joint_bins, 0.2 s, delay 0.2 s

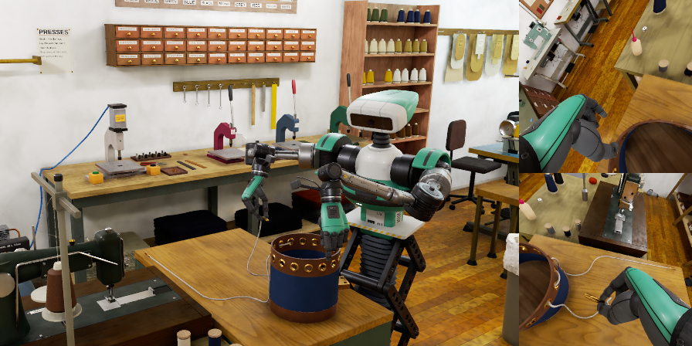R joints 90 61 -72 111 80 -86 86, 491 -189 1090, -15 44 -88, 82 -44 -36, 0, tips 15 36 124, 17 55 126, 7 45 63, -10 43 56, -22 42 51. L joints 89 21 -63 66 51 -108 79, 611 146 1098, -18 -17 -97, -67 -70 25, 34, tips 15 -14 124, 15 -81 125, 6 -44 75, -10 -40 66, -21 -39 60. Torso joints 296. Base. Camera 1875 933 1708, -75 -61 -25, -64 77 2

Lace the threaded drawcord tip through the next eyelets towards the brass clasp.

127 126 127 134 126 126 140 0 128 128 128 128 128 128 128 128 128 128 128 128 128 128 128 126 124 135 123 141 130 109 33 128 123 128 128 133 128 128 128 128 128 128 128 128 128 128 128 128 128 128
